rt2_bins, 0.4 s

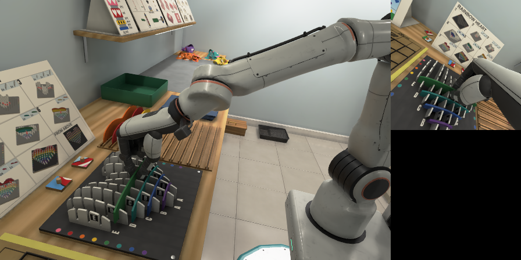R 631 191 909, 8 0 -100, 100 -3 8, 0, tips 21 57 177, 23 76 178, 9 64 89, -14 61 80, -31 59 72. Base. Camera 407 641 1302, 17 -87 -46, -96 -25 12

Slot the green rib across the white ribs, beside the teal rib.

0 129 128 123 127 156 128 255 128 128 128 128 128 128 128 128 128 128 128 128 128 128 128 128 128 128
